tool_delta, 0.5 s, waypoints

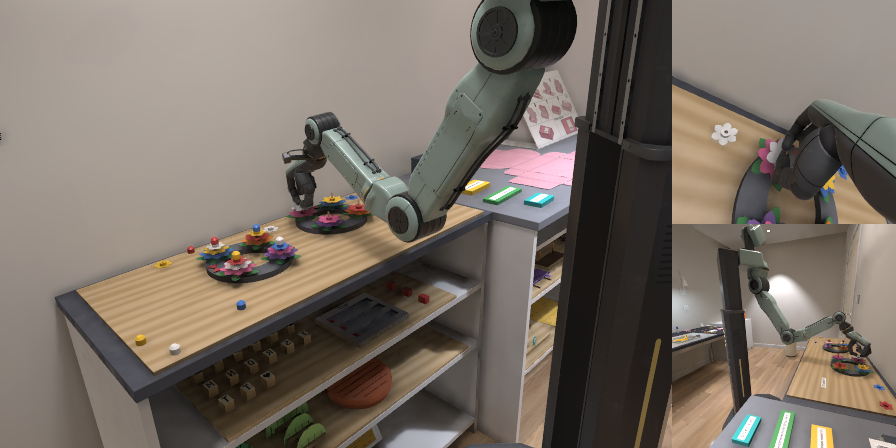R -122 460 1316, 0 100 0, -48 0 88, 2, tips 22 41 129, 24 69 131, 8 54 76, -14 51 67. Base. Camera 514, -2 37 93, 100 6 0

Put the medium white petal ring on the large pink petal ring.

R500500510500500500498t500502499i500499499m500499501r500500500 B500500500
